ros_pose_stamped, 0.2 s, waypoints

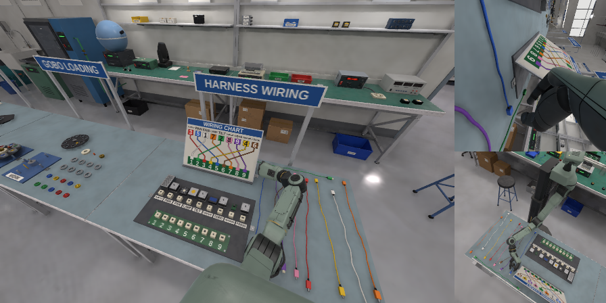R 79 -760 860, 12 -82 -56, 99 10 7, 11, tips 20 35 148, 20 78 150, 8 52 90, -13 48 80. Base. Head -68 42. Camera 61 -78 1579, 27 -69 -67, -93 -37 0
pose: {position: {x: 0.0787, y: -0.7600, z: 0.8596}, orientation: {x: 0.605, y: 0.642, z: -0.292, w: 0.370}}
gripper: {position: 0.0107}
thumb: {thumb_x: 0.0195, thumb_y: 0.0353, thumb_z: 0.1483}
index: {index_x: 0.0204, index_y: 0.0779, index_z: 0.1505}
middle: {middle_x: 0.0080, middle_y: 0.0523, middle_z: 0.0896}
ring: {ring_x: -0.0135, ring_y: 0.0484, ring_z: 0.0797}
base: {forward: 0.0000, left: 0.0000, turn_left: 0.000}
head: {pan: -1.195, tilt: 0.734}

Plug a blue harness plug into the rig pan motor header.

pose: {position: {x: 0.0791, y: -0.7640, z: 0.8556}, orientation: {x: 0.604, y: 0.642, z: -0.295, w: 0.370}}
thumb: {thumb_x: 0.0196, thumb_y: 0.0352, thumb_z: 0.1484}
index: {index_x: 0.0202, index_y: 0.0778, index_z: 0.1504}
middle: {middle_x: 0.0079, middle_y: 0.0528, middle_z: 0.0897}
ring: {ring_x: -0.0135, ring_y: 0.0483, ring_z: 0.0801}
head: {pan: -1.193, tilt: 0.734}
